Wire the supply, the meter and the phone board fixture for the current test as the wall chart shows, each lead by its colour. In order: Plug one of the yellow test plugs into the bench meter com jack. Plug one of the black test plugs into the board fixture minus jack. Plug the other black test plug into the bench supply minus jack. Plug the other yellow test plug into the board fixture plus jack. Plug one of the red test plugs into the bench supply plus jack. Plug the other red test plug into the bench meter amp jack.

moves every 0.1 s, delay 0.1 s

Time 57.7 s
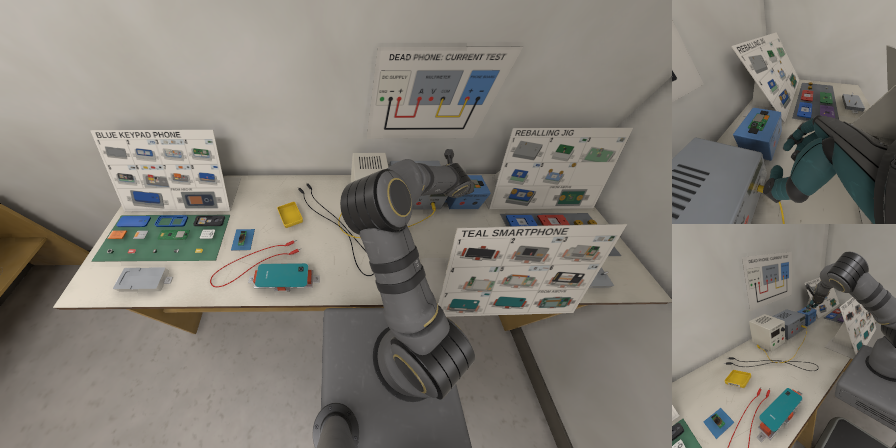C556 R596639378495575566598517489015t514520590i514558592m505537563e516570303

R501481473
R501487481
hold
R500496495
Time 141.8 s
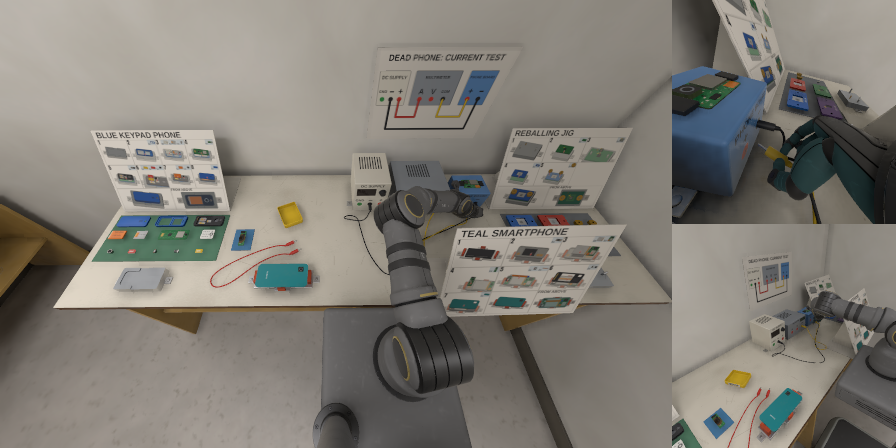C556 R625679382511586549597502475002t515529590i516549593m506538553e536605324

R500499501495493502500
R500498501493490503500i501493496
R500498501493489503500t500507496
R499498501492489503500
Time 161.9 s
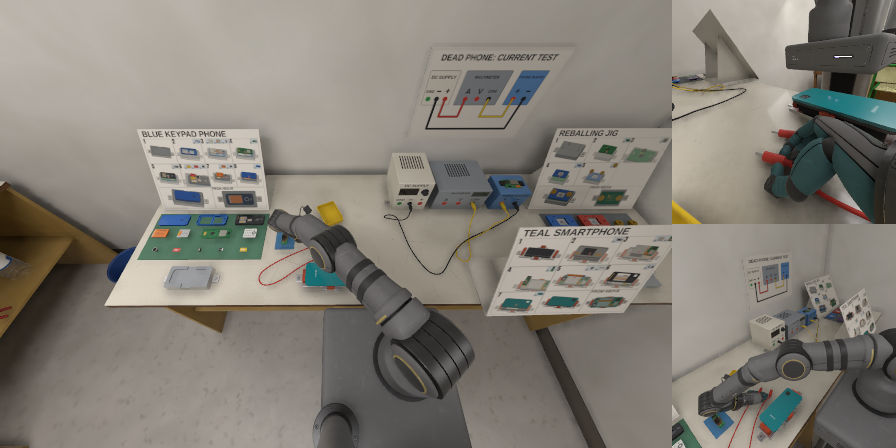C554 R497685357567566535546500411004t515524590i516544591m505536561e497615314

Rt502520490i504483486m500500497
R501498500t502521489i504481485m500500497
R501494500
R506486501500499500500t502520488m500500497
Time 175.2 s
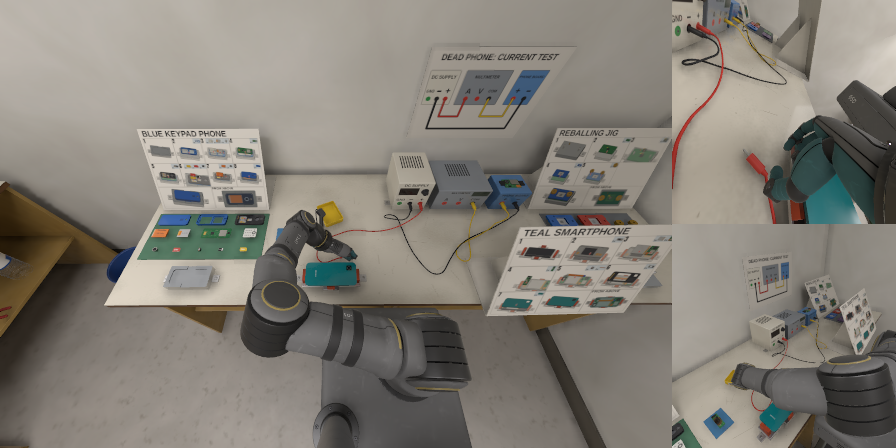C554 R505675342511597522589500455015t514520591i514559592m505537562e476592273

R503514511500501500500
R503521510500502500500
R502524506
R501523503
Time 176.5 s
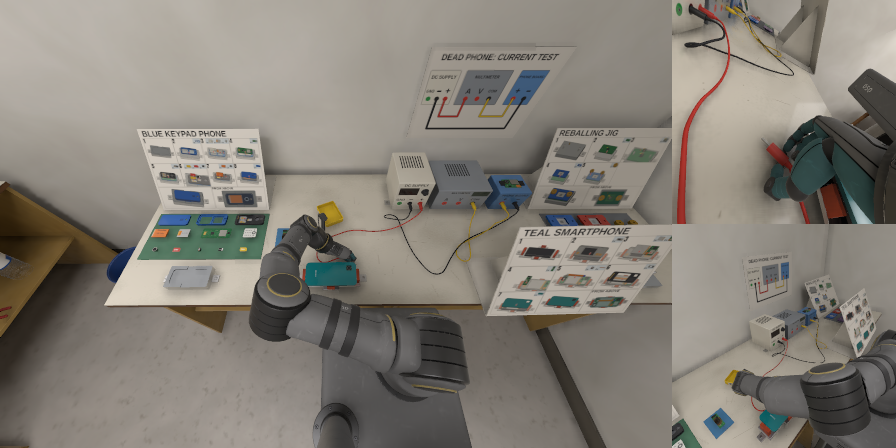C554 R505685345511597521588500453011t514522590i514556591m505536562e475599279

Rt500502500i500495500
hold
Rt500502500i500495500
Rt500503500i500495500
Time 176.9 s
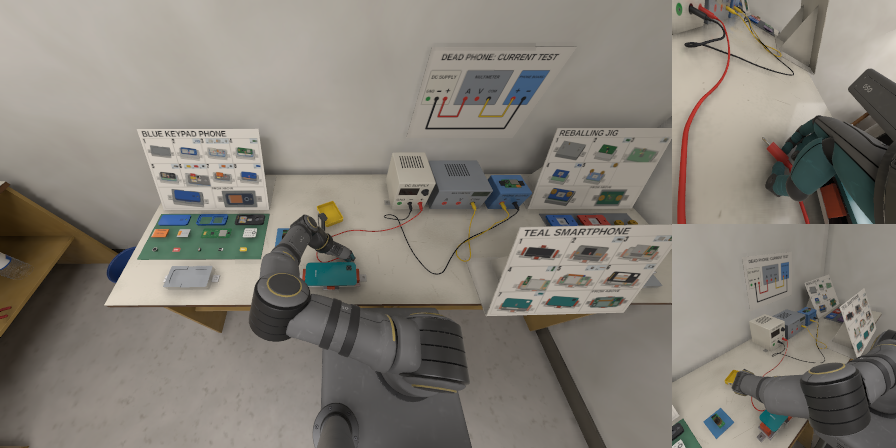C554 R505685345511597521588500453006t514525590i515551591m505536562e475599279

hold
Rt500502499i500497498
Rt501510495i502490494m500500498
Rt502517490i504484488m500500497
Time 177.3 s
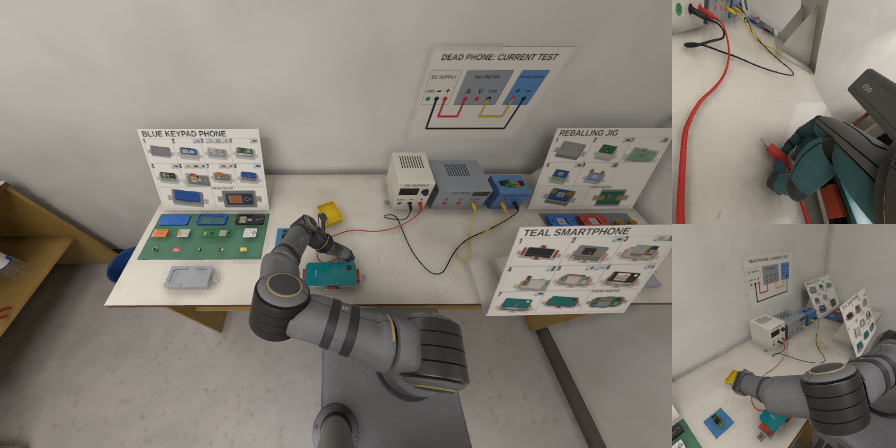C554 R505685345511597521588500453003t514526590i515548591m505536562e475599279

Rt503518491i504484489
R501496501t502514494i503487493m500500497
R502491501t502509497i502491496
R508482503t502508497i502492496m500500497
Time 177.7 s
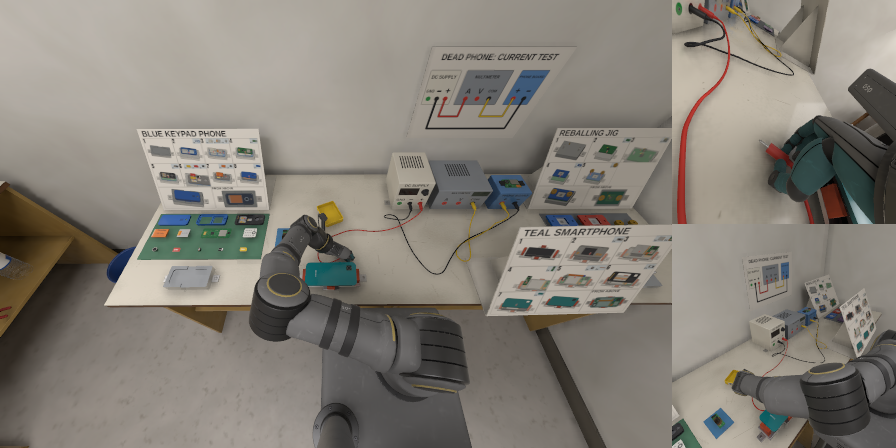C554 R505685345512597521588500453001t514528589i516547591m505537559e475599279

R518475506500499501500i501491495
R535473512501496503500m500500497
R552476518501494505500e509478512
R564483522501492507500
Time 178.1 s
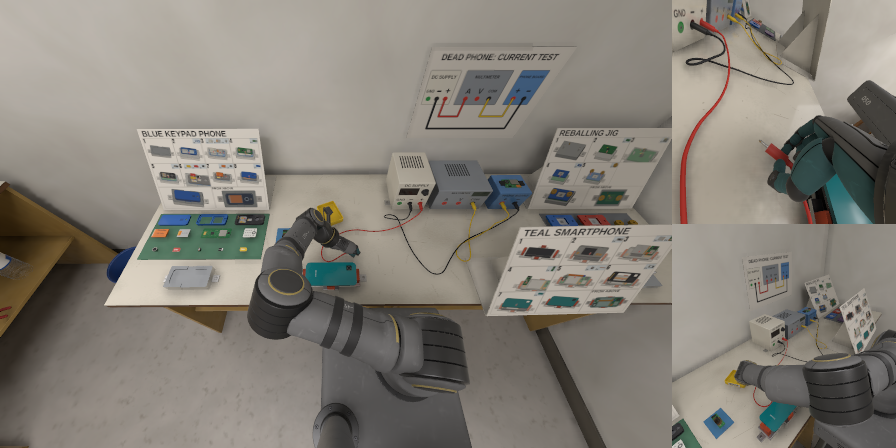C554 R511678347509597522589502454001t515528590i515547591m505537556e476594279

R571488524501491508500m500501498
R573492524501490508500t501511495i502489493
R574495524502489508500t502513494i503487492
R574497524502489509500t502515492i503486490
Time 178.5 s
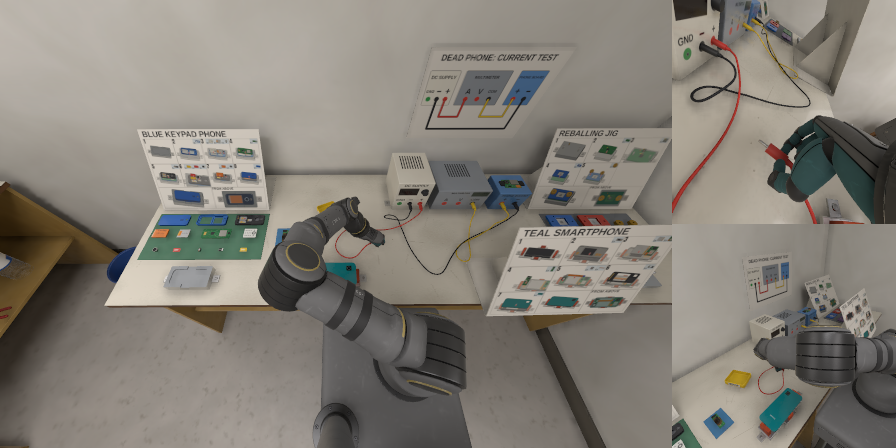C554 R532675355499597523592510463002t514528590i516547591m505537553e481588287

R574498525502489509500t503517491i503484489
R574498525502489509500t503519489i504483487
R574499526502489509500i504482487
R574499526502490509500
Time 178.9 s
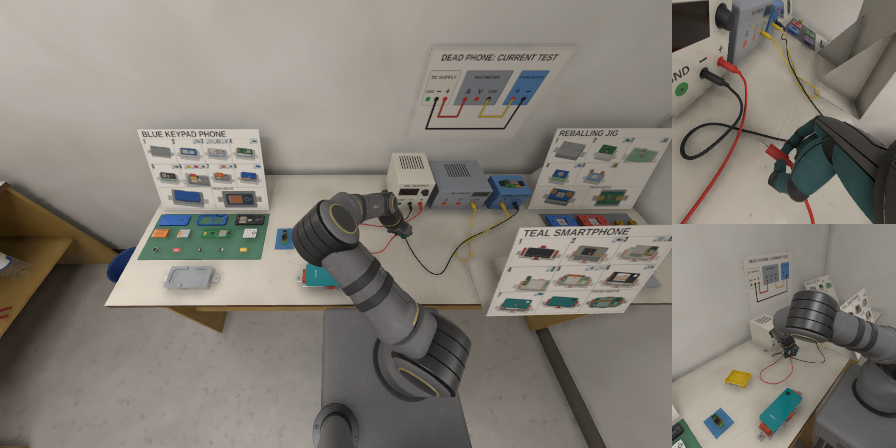C554 R554675362486596523595520474001t514528589i516546591m505537553e494580302

R574500526502490509500t504519489
R574500527502490509500
R574501527502489509500
R573502528502490508500
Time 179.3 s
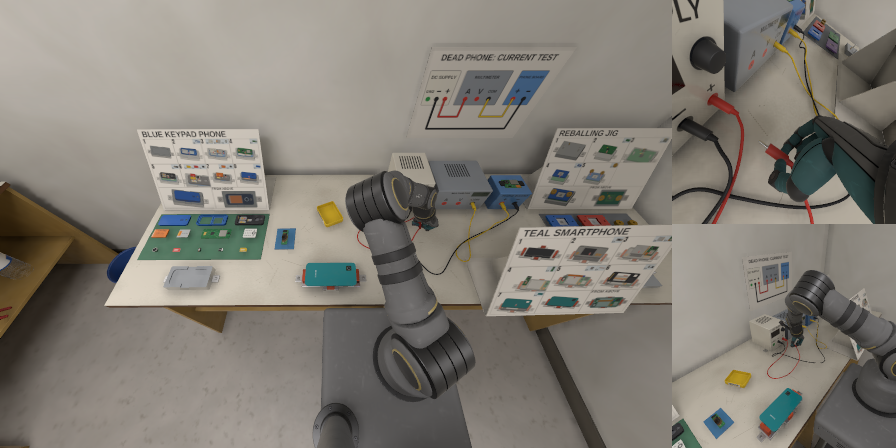C554 R576675370474594522594529485001t514529589i516547591m505537553e516577315

R571503528503491508500
R561504527502493506500
R549504525502495504500
R533504522
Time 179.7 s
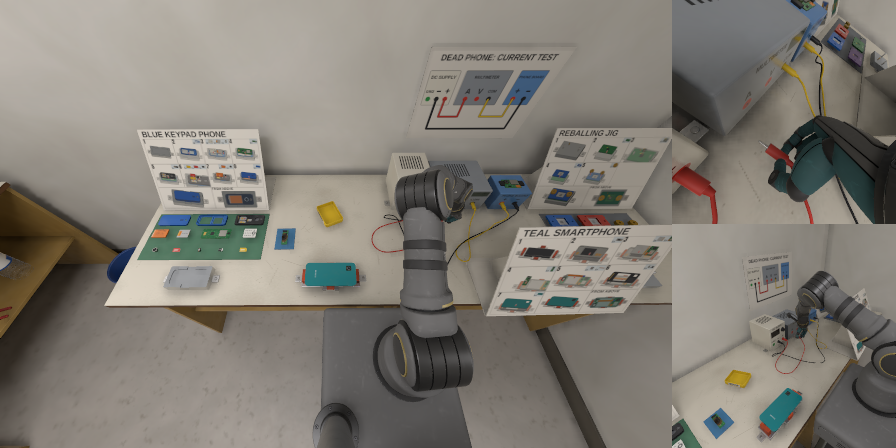C554 R596676379465592520593537494001t514529589i516547591m505537553e538581322

R519504519
R509503514
R503501510
Rt503515492i503485490m500501499
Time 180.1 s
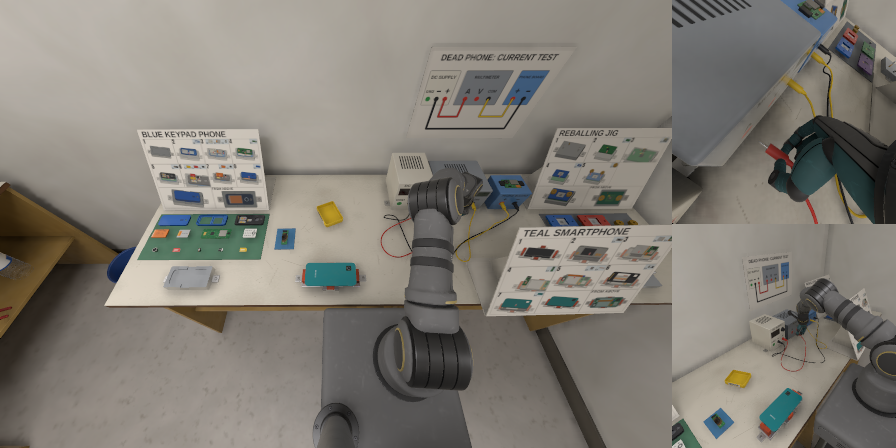C554 R603677384464591520593538496001t514529589i516547591m505537553e546587324

R500500503t502511495i502488493m500501498
Rt502508497i501491495
hold
Rm500500501
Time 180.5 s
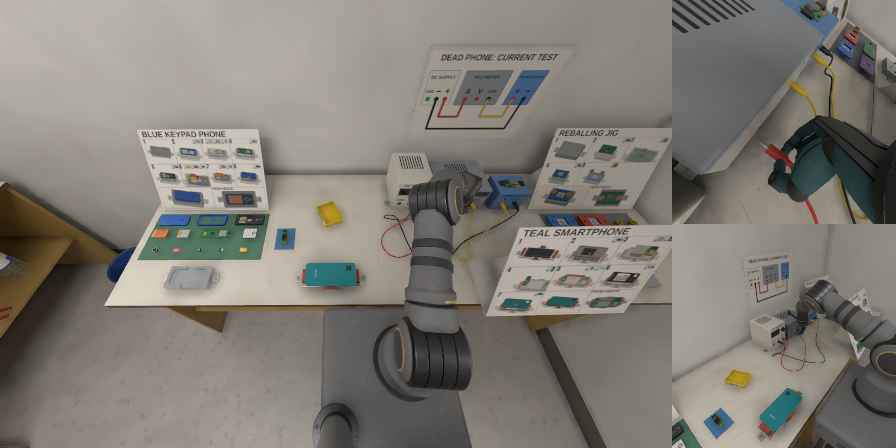C554 R603677385464591521593538496002t515528590i515547592m505538551e547589324

hold
R500499500500500501500
hold
hold
R500500500
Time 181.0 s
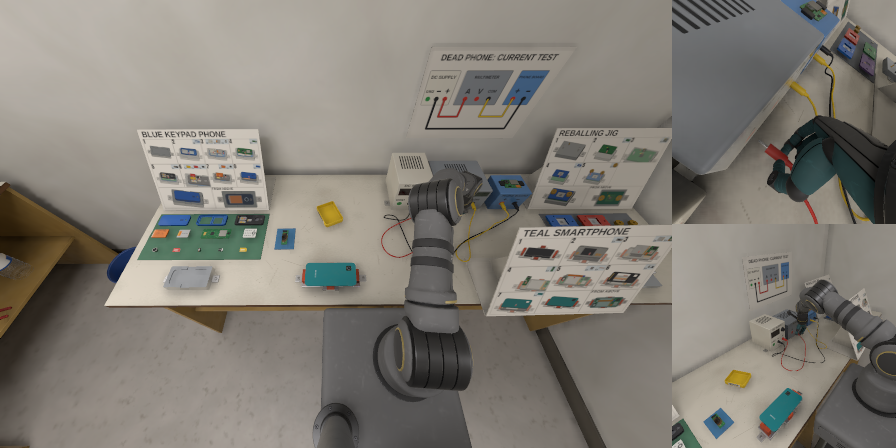C554 R603677385463591521592538496003t515527590i516547592m505538552e547589324

R500500501
R500500503502497500500
R501500506504495500500
R501500508505495500500
R501500509
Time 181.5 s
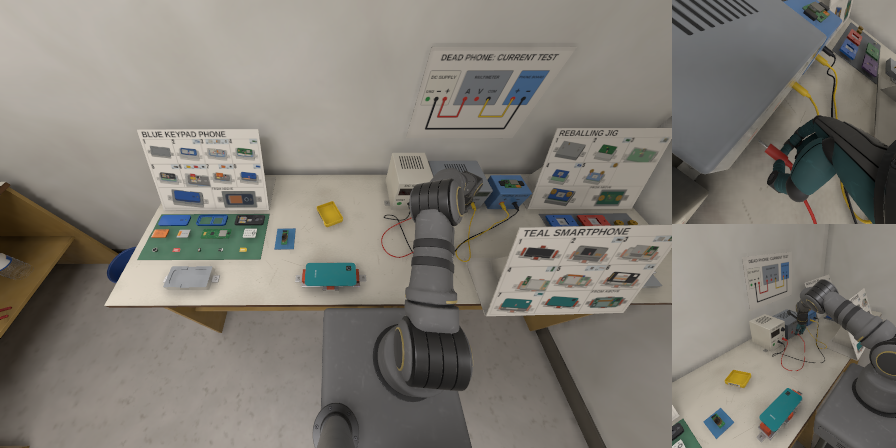C554 R603677386463590521592539499003t515527590i516547592m505538552e548588324

R500500508
R500500507
R500499505
hold
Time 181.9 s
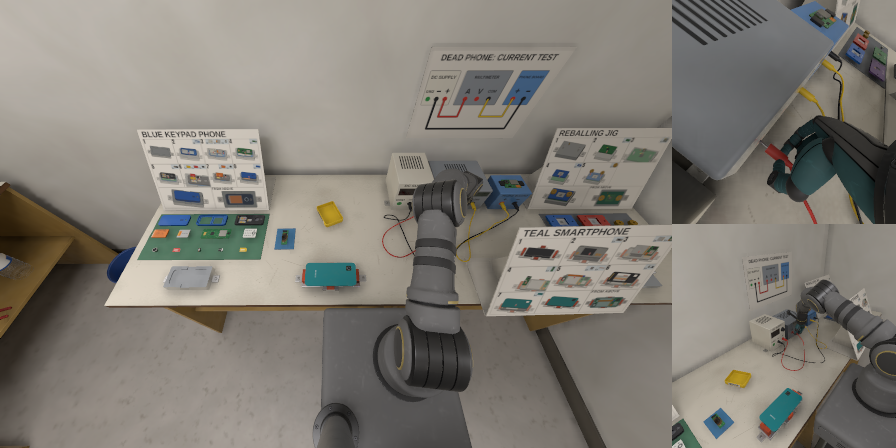C554 R603677389462590523592538502003t515527590i516547592m505538552e549589324

Rt502510495i502490494
Rt502513493i502489492
Rt503515492i503487491
Rt503516491i503485489
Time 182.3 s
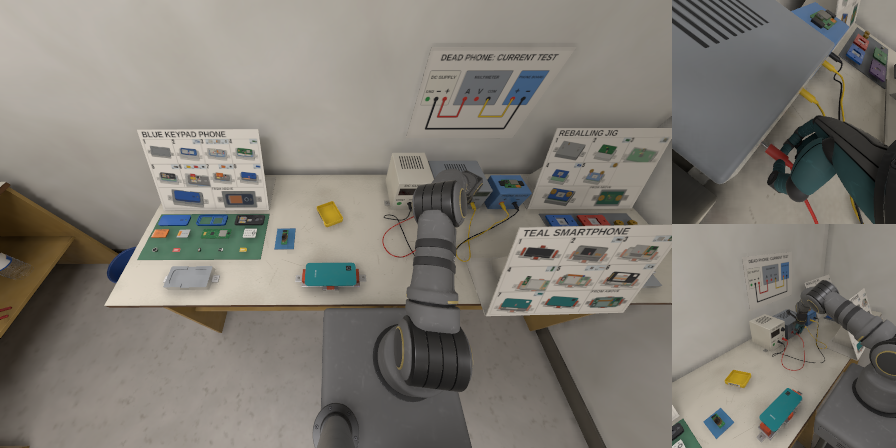C554 R603677389462590523592538502002t515528590i516547592m505538552e549589324

Rt503518490i503483488
Rt503520489i504482487
hold
R499500503499502500500
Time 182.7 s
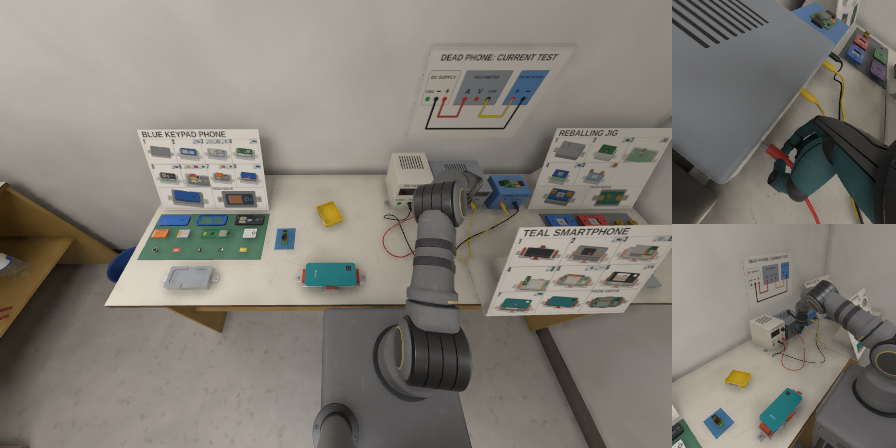C554 R603677389462590523592538502002t515528589i516546591m505538552e549589324

R498500505498504500500
R498500507497506500500
R497500509497507500500
R497499510497507500500
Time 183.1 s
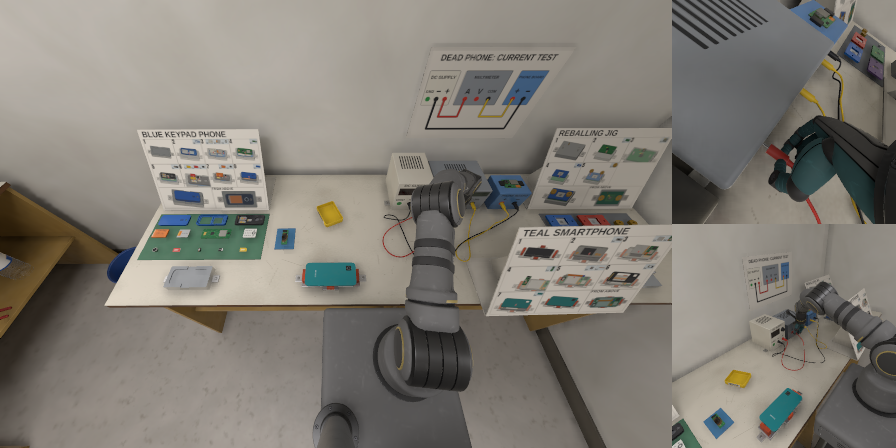C554 R603677390463590523592539499001t514529590i516547591m505538552e548591325

R497499510497506499500
R498499511
R498499511499502500500
R498499510500501500500
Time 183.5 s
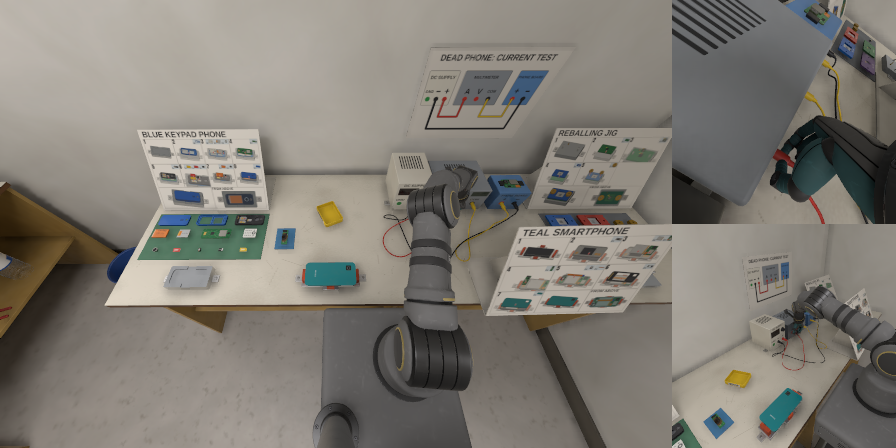C554 R603677392465591522592538491001t512529589i516547591m505538552e548594326

hold
R499500503501498500500
R500500500502496500500
R500500499
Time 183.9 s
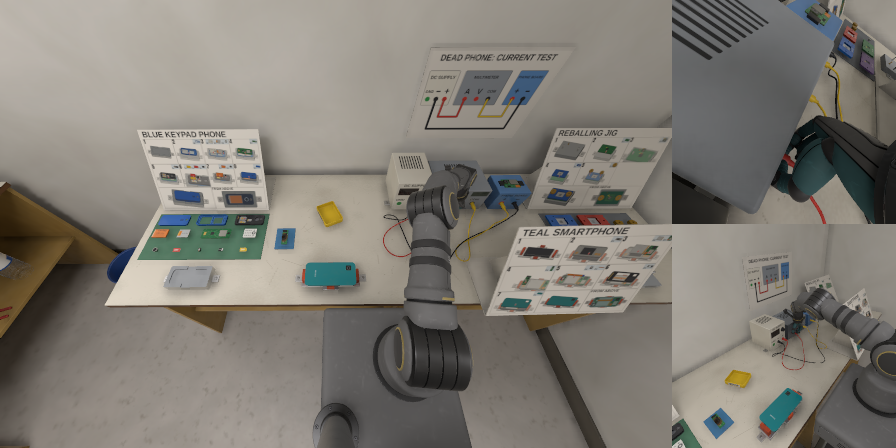C554 R603677393465591523592538490001t512529589i515547591m505538552e548595327

R500500498
R500500500
R500500502
hold
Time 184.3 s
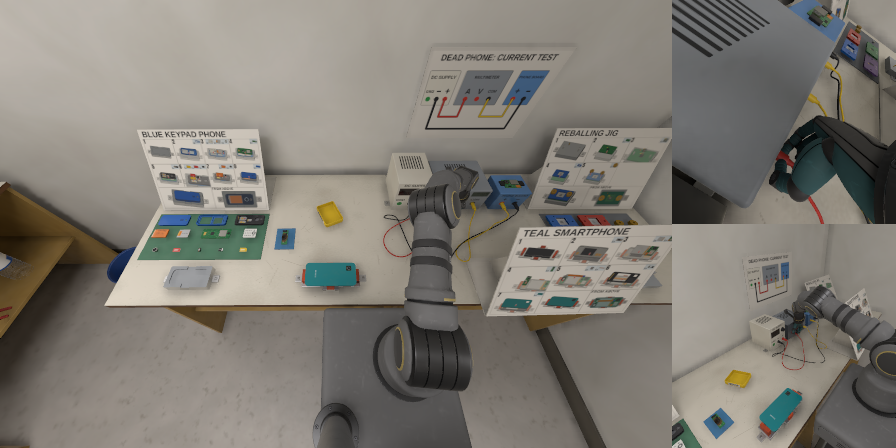C554 R603677392464590523592538494001t513529589i516547591m505538552e548594326

hold
Rt506519489i505482486
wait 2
Rt503510495i502490494
Rt499500500i500499500
Rt500499500i500501500
Rt500499500i499501500
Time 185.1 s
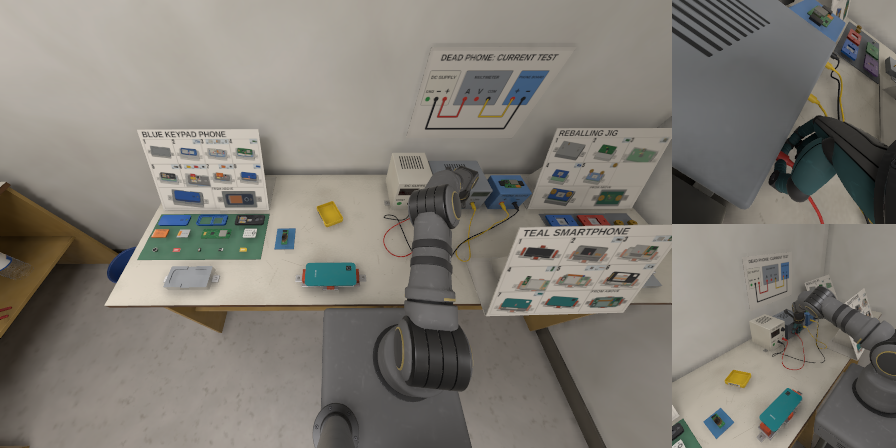C554 R603677392464590523592538494002t513528590i516547592m505538552e548594326

Rt501498499i500501499
Rt501497500i500502499
Rt500496500i500503499
Rt500498500
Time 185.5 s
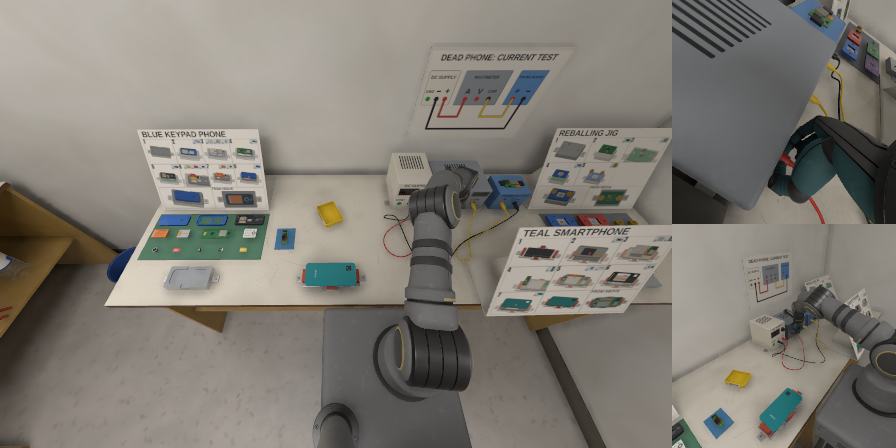C554 R603677392464590523592538494006t513526589i515550591m505538552e548594326

Rt500501500i499503500m500499502
Rm500499505
Rt501501501
Rm500500505
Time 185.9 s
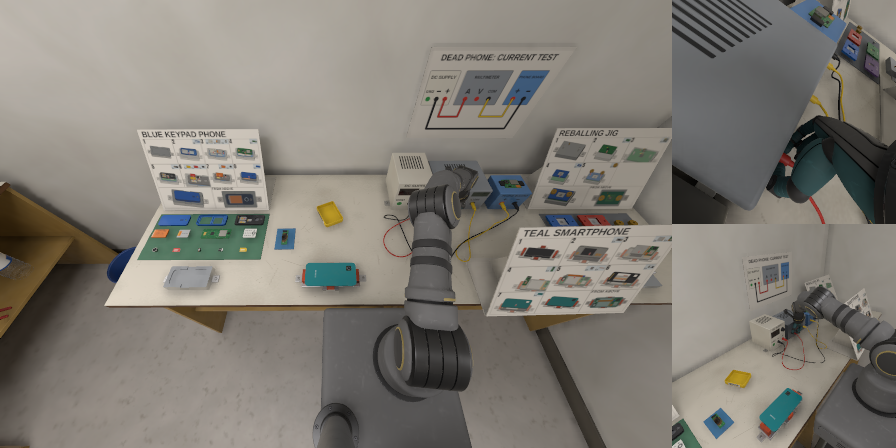C554 R603677392464591523592538494008t513525590i515553591m505538554e548594326

Rm500500505
hold
Rm500500502
R500498499t500494500i499506500m500500501
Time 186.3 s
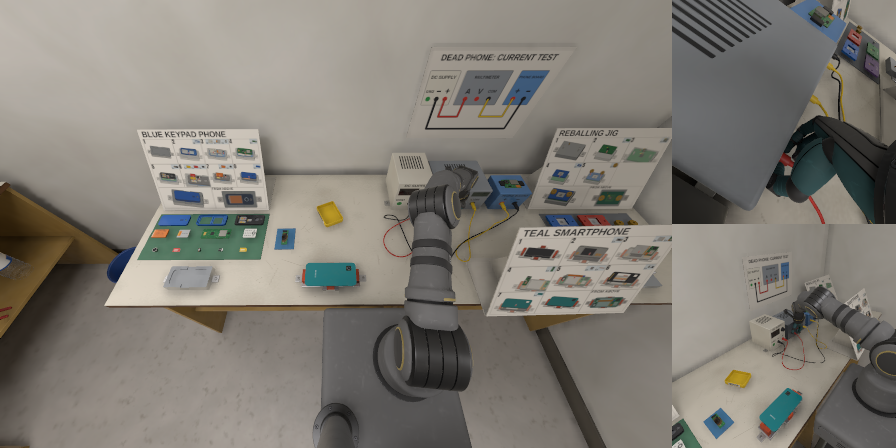C554 R603677392464591523592538494008t514525590i515554591m505537561e548594326

R502494498t499492501i499508500
R506486494499498499500
R514475486498495498500t500497500m500499501e500484495
R519468481496491497500
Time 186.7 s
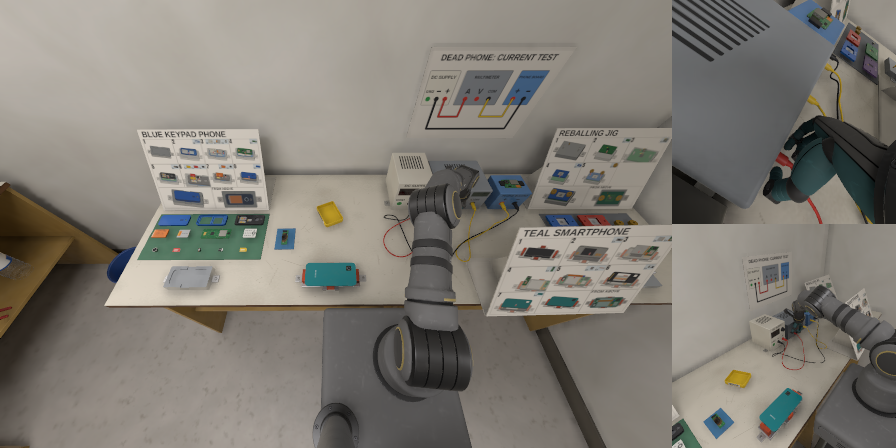C554 R603676392464591523592538494018t514518591i514560591m505537561e548593325

R522466478493485495500
R521468479491481494500
R520472481490478493500
R518475483489477492500
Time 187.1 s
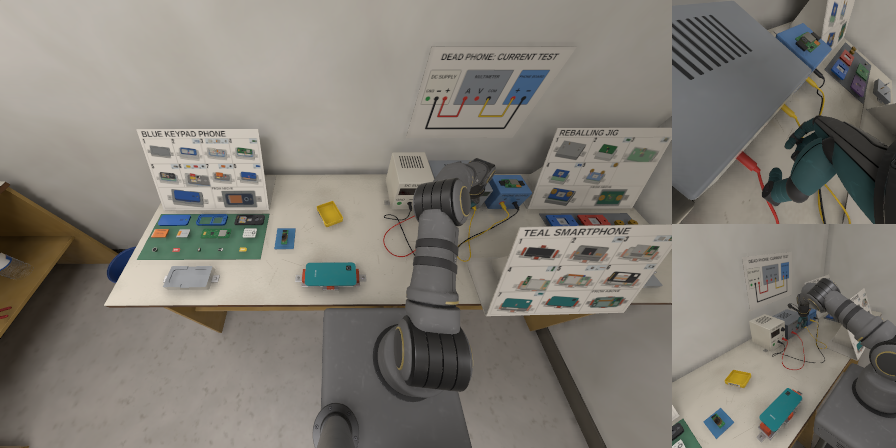C554 R610666386466593513594534504019t514517591i514562591m505536562e549587323

R518477483489477492500
R517477483489476492500
R517478483489476492500
R517477483489476492500
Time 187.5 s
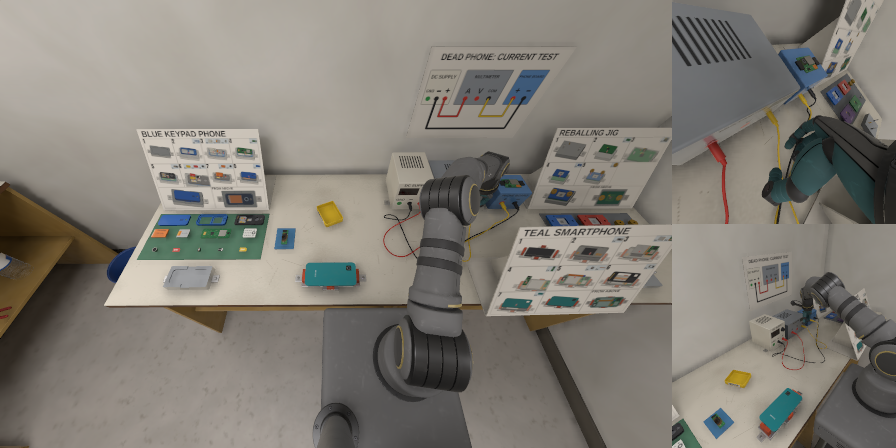C554 R615659380473596494593527524019t514517591i514562591m505536562e551583321

R517478484489477492500
R517478483489477492500
R517479483489477492500
R517479483489476492500
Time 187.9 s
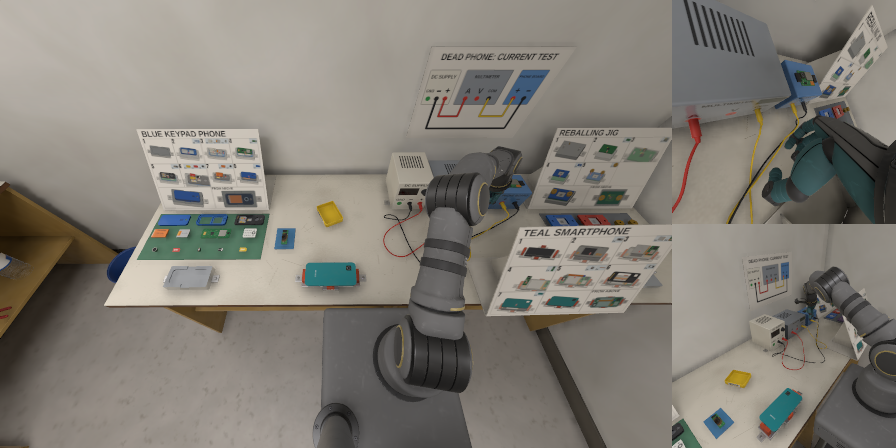C554 R621652374485596478587524544019t514517591i514562591m505536562e551579319

R516479483489476492500
R516479483488476492500
R516479482489477492500
R517479482489477492500
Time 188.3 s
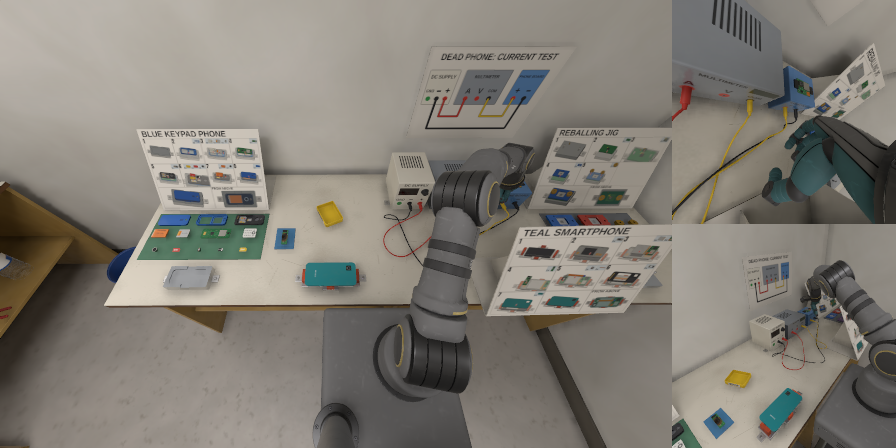C554 R627645368501593465575523562019t514517591i514562591m505536562e552574316

R517479482489477492500
R517479482489477492500
R517480482489476492500
R517480481489476492500
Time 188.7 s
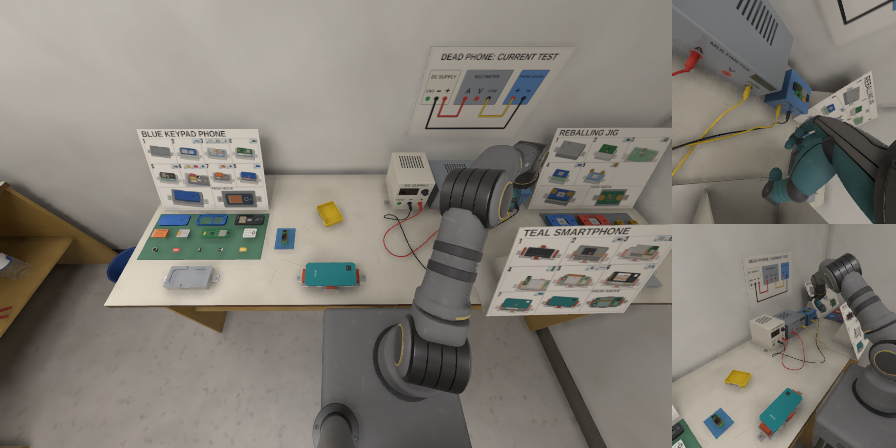C554 R632639362519588456559525576019t514517591i514562591m505536562e553570312

R517480481489476491500
R517479481489477491500
R516480481489477492500
R517480481489477492500
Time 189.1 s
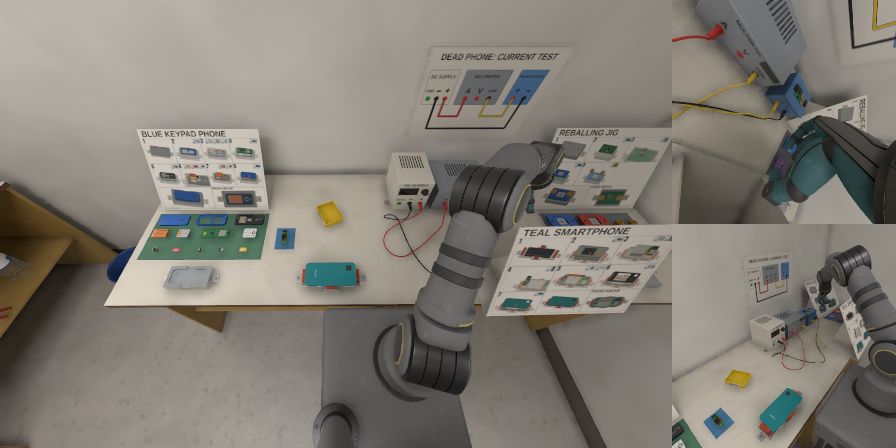C554 R638632356538580454541530586019t514517591i514562591m505536562e553565307

R517480481489477492500
R517480480489477492500
R517480480489476492500
R519479479489477492500
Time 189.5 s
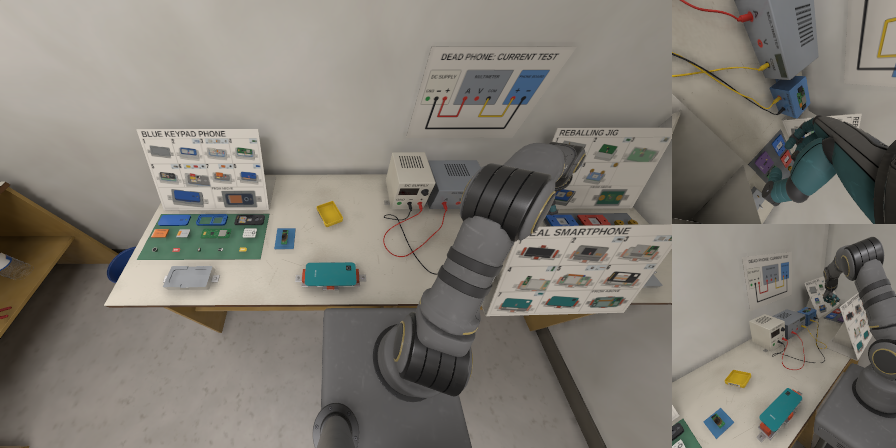C554 R644626350556571457521538590019t514517591i514562591m505536562e555560301

R521477477490478492500
R522476476491481493500
R522476477493486495500
R519479480496491497500
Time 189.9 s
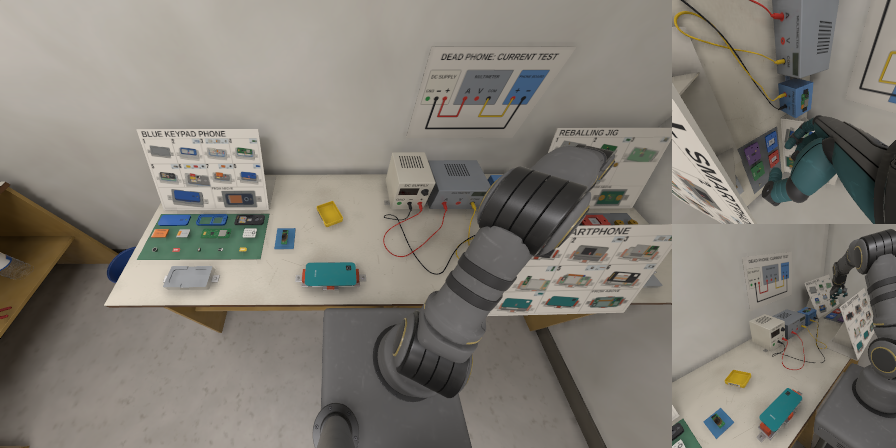C554 R651619344571561465503547588019t514517591i514562591m505536562e557556294

R516483484
R511488489
hold
hold
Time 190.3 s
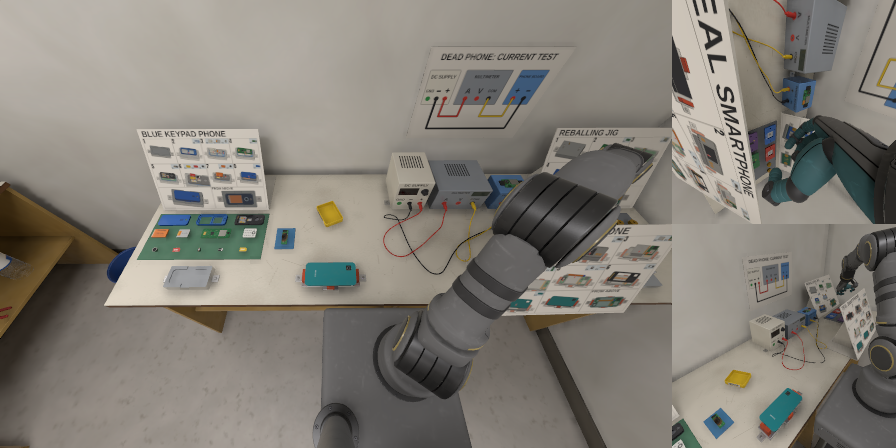C554 R656613338575558469498550587019t514517591i514562591m505536562e559555290

hold
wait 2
Rt500498503i500503505m500500504
Rt500491510i500512511m499502517
Rt500481513i501521513m498519535
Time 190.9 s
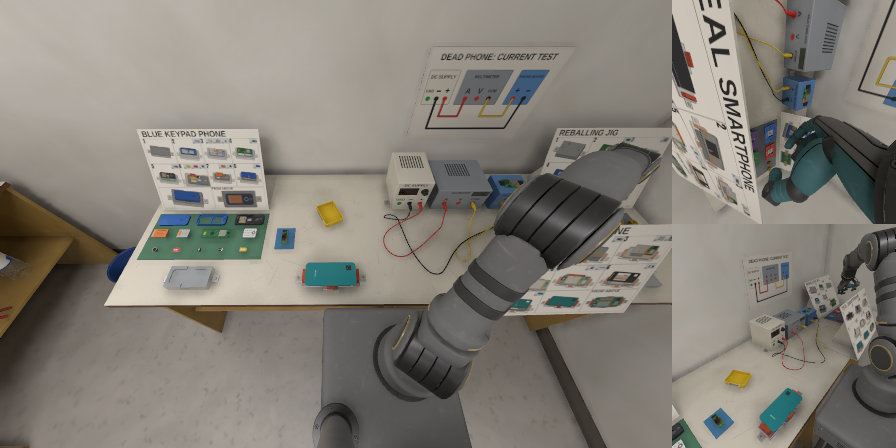C554 R657612337575558469498550587020t514517591i514562592m505536563e559555290

Rt501476509i503523507m498546537
Rt500481503i504514502m499546525
Rt499489500i504506500m500536509
Rm500518501
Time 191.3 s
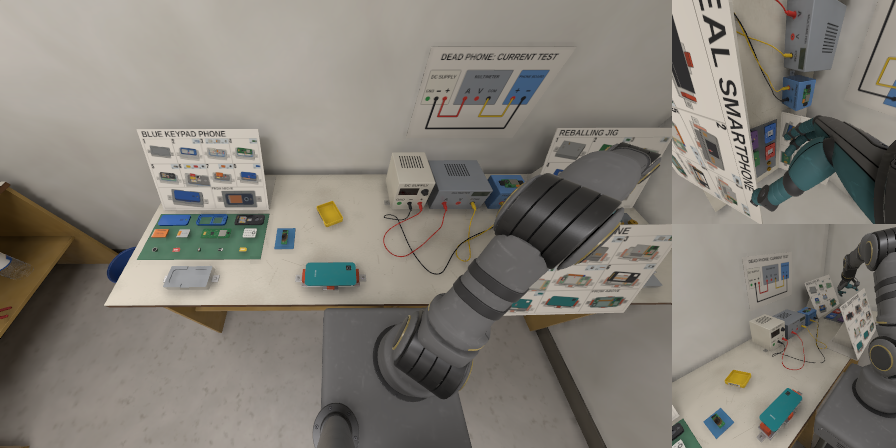C554 R657612338575558469498550587073t515494604i516588604m503572605e559555290

hold
Ri500501500
R501501500t499507501i500497500m500498499
R503506497t500512501i500492500m500491499
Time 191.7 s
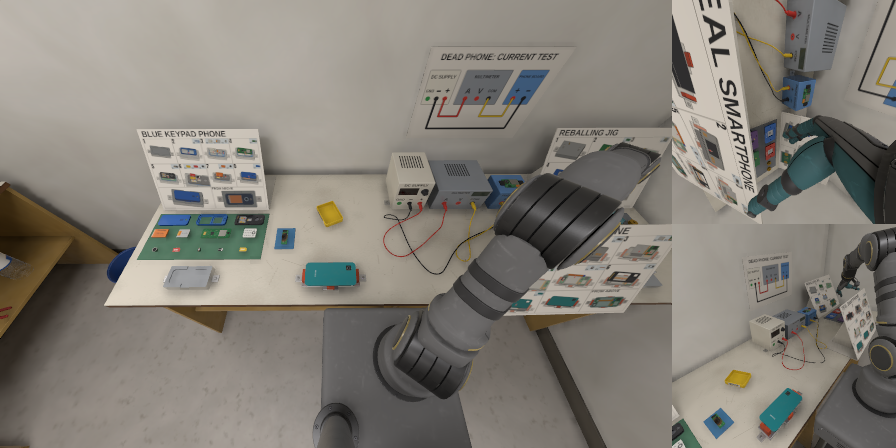C554 R657612338575558469498550587081t513489603i518587605m503590606e559555290

R505513493499500500500t500512501i500487501m500489500
R507519489t500512500i500487500m500487500
R508523487t500512500i500488500m500487500
R508522487t500512500i500489500m500488500
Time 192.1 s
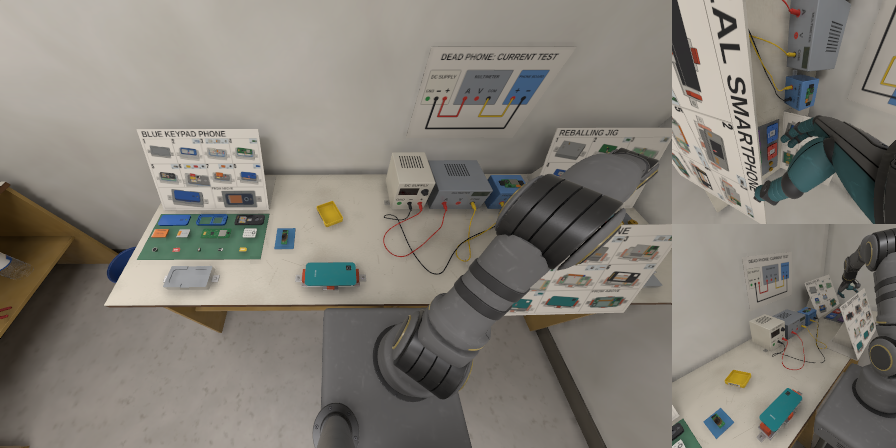C554 R658615336575558468498550586062t513502605i518575606m503579605e560555290

R507521489t500506500m500488500
R505515491t500505500i500495500m500495500
R503511494t500503500i500496500m500495500
Rt500503500m500497500
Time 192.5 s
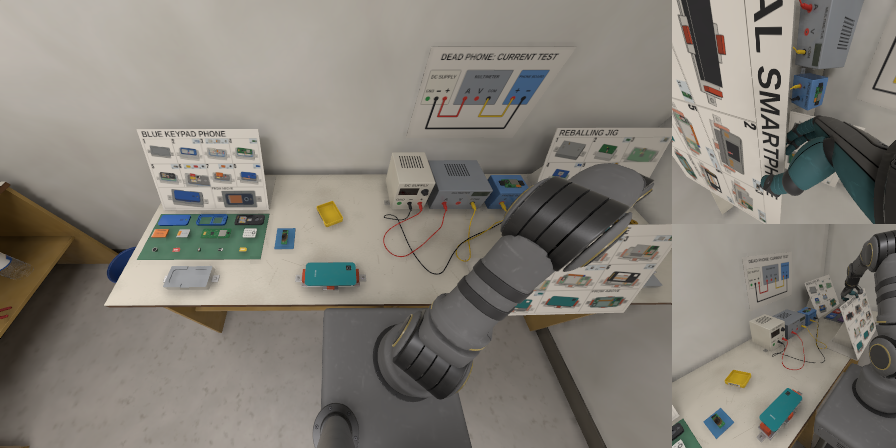C554 R660622332575558468498551586040t513513605i518565605m503565605e562556290

Rt499500500i500499500m500499500
Rt500509499i500494499m500497500
Rt500502500i500499500m500499500
Rt500506499i500496499m500497499
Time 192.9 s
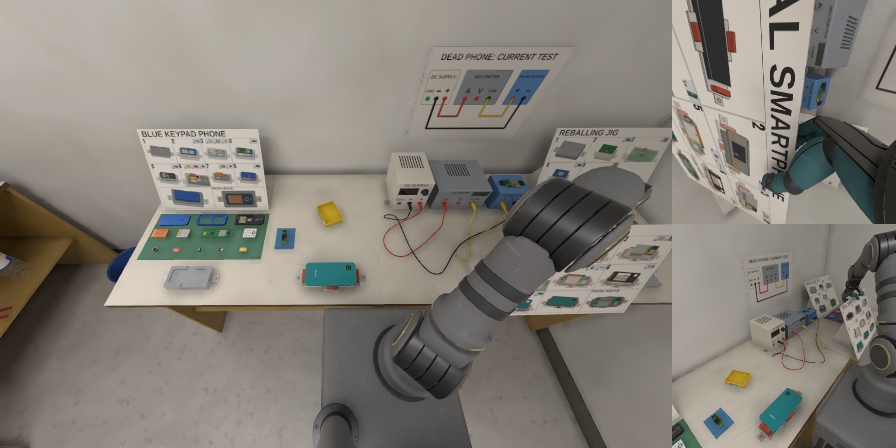C554 R661623331575558468498551586034t513516605i518561605m503562605e563556289

Rt500498500i500502500m500501500
Rm500501500
hold
hold
R500499501
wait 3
Rt500505500i500496500m500496500
hold
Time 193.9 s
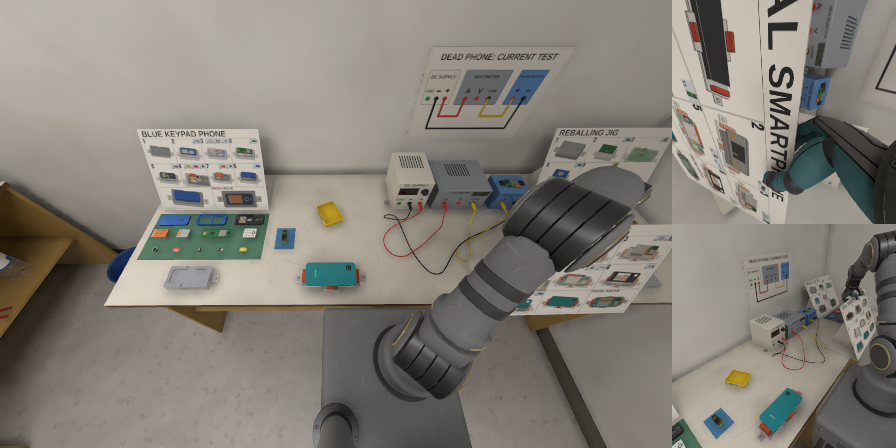C554 R661623331575558468498551586032t513517604i518561605m503562605e563556290

Rm500496500
Rt500504500i500496500m500496500
Rt500503500i500496500m500496500
Rt500503500i500496500m500496500
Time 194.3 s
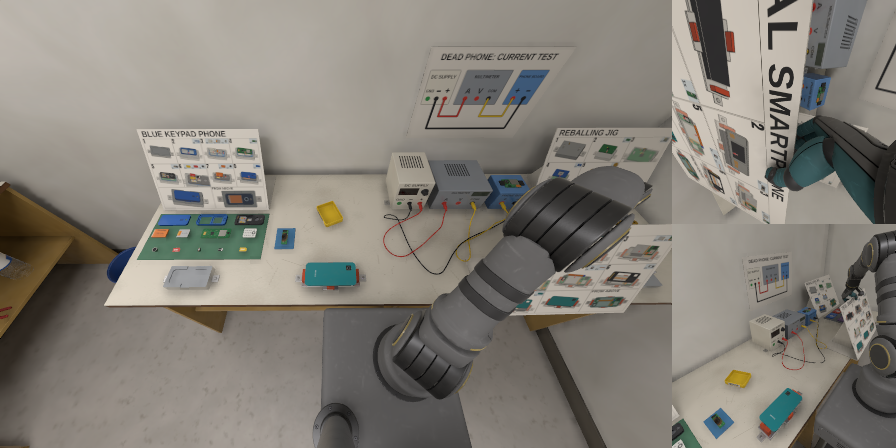C554 R661623331575558468498551586021t513523604i518556605m503557605e563556290

Rt500503500i500496500m500496500
Rt500498500i500496500m500496500
Ri500496500m500496500
Ri500496500m500496500
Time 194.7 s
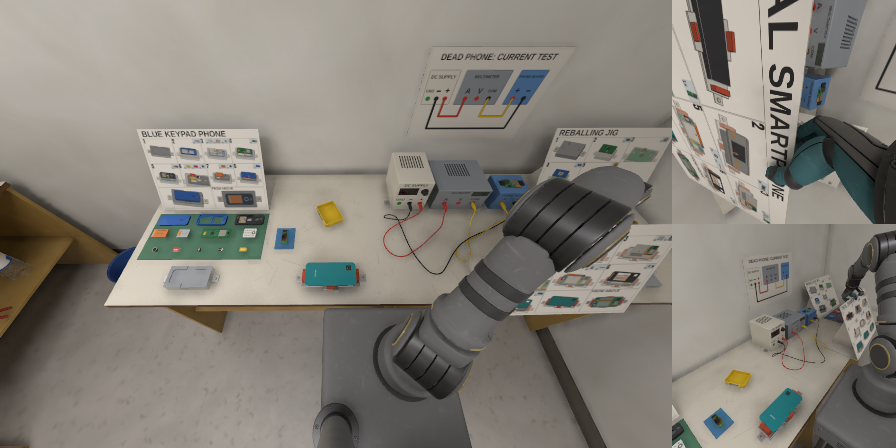C554 R661623331575558468498551586016t513523604i518551605m503552605e563556290

Ri500496500m500495500
Ri500496500m500495500
Ri500495500m500495500
Ri500495500m500495500
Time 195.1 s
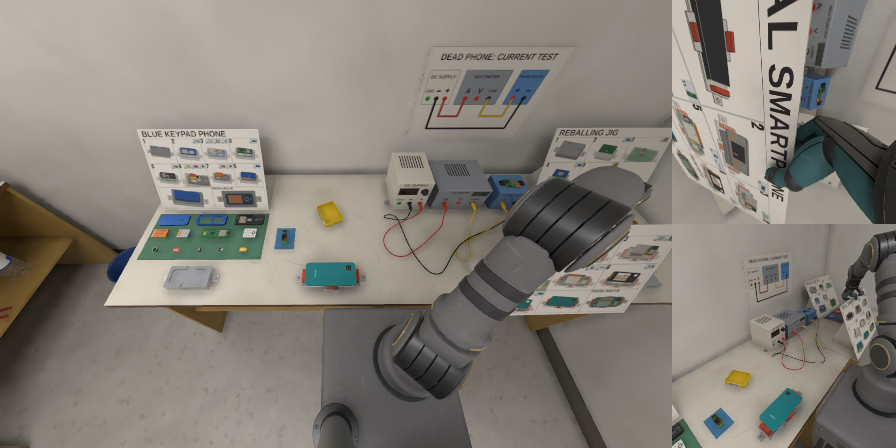C554 R661623331575558468498551586012t513522604i518547605m503546605e563556290

Rt500502500i500498500m500500499
Rt500508499i499497499m500499499
Rt500503500i500498500m500498500
Rm500499501
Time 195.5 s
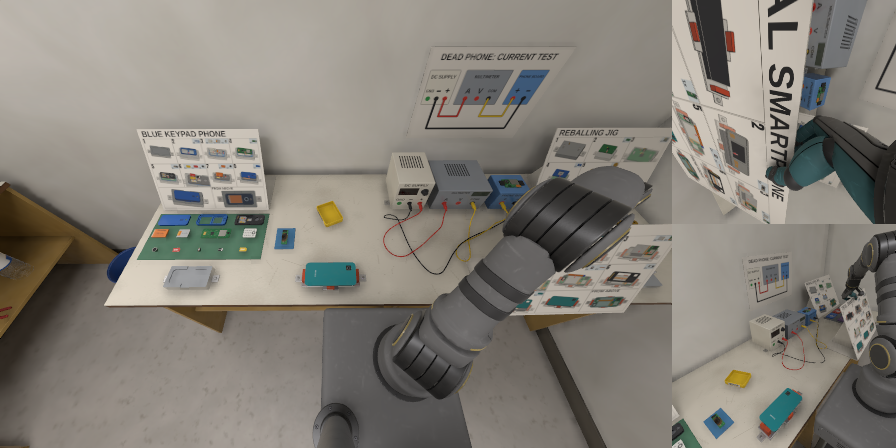C554 R661623331575558468498551586006t513525604i517543605m503544604e563556290

Rt501506498i500496498m500500499
Rt501514496i499492496m500498498
Rt502518494i499490495m500497498
hold
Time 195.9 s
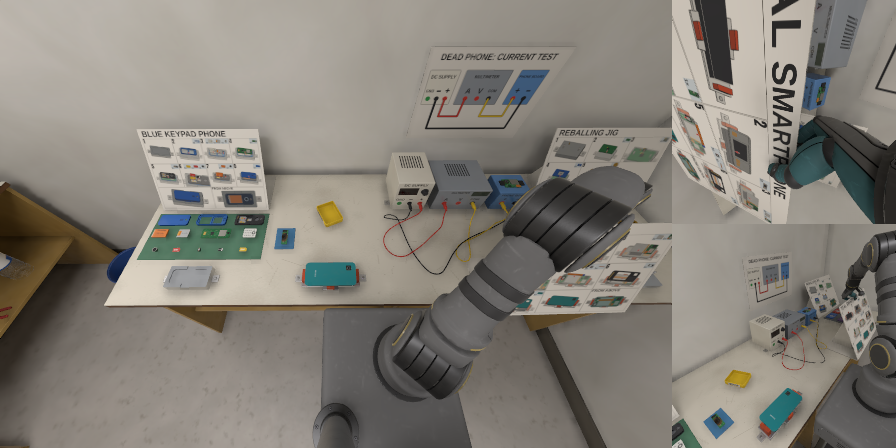C554 R661623331575558468498551586000t513529603i518540604m503542604e563556290

R500499498i498489495m500496499
R500497494t501515495
R500494488i496489495
R500491484t501516494i497488494m501496498
R500489478
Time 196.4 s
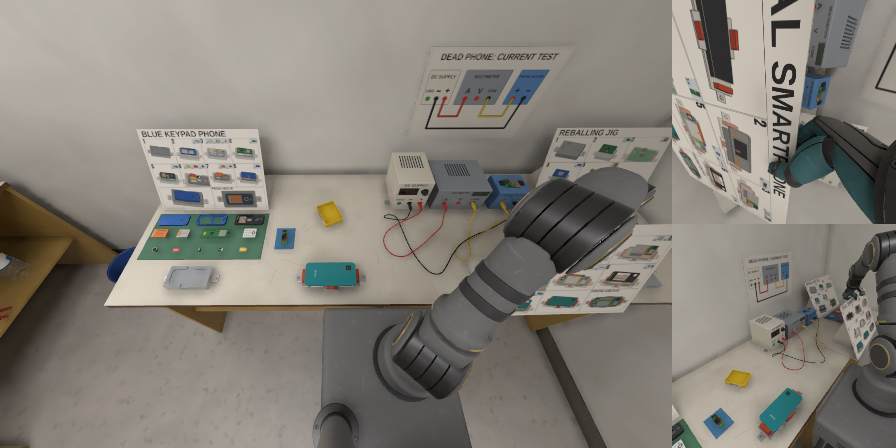C554 R661623330575558468498551586000t514530604i519540605m503541604e562556288

R501487473
R502486468
R503485463
R503482465
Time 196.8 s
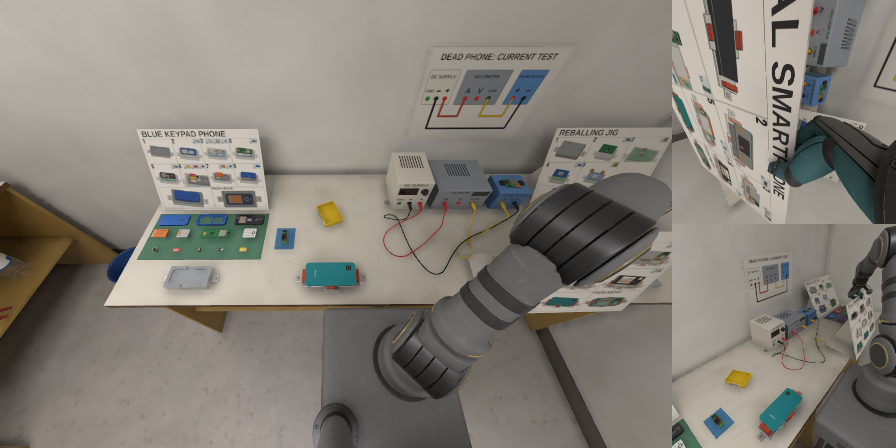C554 R661619322575558468498550586000t514530604i518540605m504540604e561553284

R504478473
R504474482
R503472490
R502476495
